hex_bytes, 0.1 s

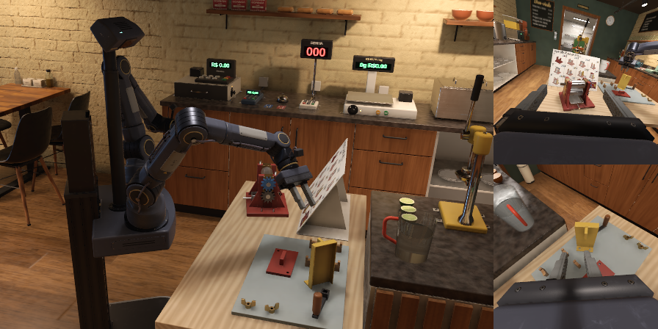R 210 659 1368, 42 68 -60, -82 0 -57, 32. L -181 620 1966, 94 7 -34, -33 -11 -94, 110. Base. Camera 886, 1 36 93, 100 -3 0

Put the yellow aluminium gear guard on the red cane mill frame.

85D8468FB7A481784AB60800800800800800800000800800800
